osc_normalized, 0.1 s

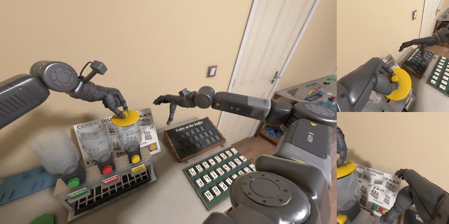R 463 -371 345, 35 49 -80, 94 -19 30, 96, tips 15 -22 117, 21 116 118, 4 116 119, -13 117 116, -28 112 97. L 469 -198 416, -28 -30 -91, -71 71 -1, 7, tips 16 -31 124, 16 -61 125, 7 -45 62, -10 -43 56, -22 -41 51. Base. Head -41 32. Camera 64 -63 676, 63 -56 -54, -66 -75 1

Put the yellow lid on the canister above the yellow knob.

[0.000, 0.000, 0.000, 0.000, 0.000, 0.000, -1.00, 0.000, 0.000, 0.000, 0.000, 0.000, 0.000, 0.000, 0.000, 0.000, 0.000, 0.000, 0.000, 0.000, 0.000, 0.000, -0.002, 0.001, -0.018, 0.000, 0.000, 0.000, 1.00, 0.000, 0.000, 0.000, 0.000, 0.000, 0.000, 0.000, 0.000, 0.000, 0.000, 0.000, 0.000, 0.000, 0.000, 0.000, 0.000, 0.000, 0.000, 0.000, 0.000]
